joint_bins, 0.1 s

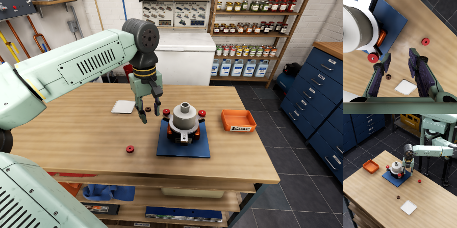R joints -56 113 72 108 63 99 103, 654 -28 130, 1 0 -100, -33 94 0, 42. Torso joints 596. Base. Camera 239 -17 475, 75 -16 -65, -21 -98 0

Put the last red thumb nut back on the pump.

121 126 126 134 129 128 93 88 128 128 128 128
